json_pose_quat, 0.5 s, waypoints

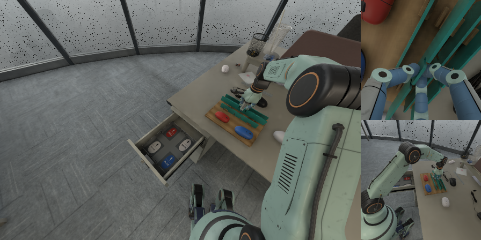R 568 -81 274, -1 1 -100, 82 -57 -1, 0, tips 0 -10 146, 5 4 145, -5 4 146. Base. Head 9 57. Camera 53 221 845, 54 9 -84, 16 -99 0
{"arm": {"position": [0.568, -0.081, 0.274], "rotation": [0.004, -0.885, -0.466, 0.001], "gripper": 0.000, "thumb": [0.000, -0.010, 0.146], "index": [0.005, 0.004, 0.145], "middle": [-0.005, 0.004, 0.146]}, "base": [0.000, 0.000, 0.000], "head": [0.160, 0.989]}

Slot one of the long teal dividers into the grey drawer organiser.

{"arm": {"position": [0.542, -0.026, 0.324], "rotation": [0.008, -0.837, -0.547, -0.002], "gripper": 0.028, "thumb": [0.000, 0.013, 0.129], "index": [-0.022, -0.013, 0.120], "middle": [0.023, -0.013, 0.119]}}
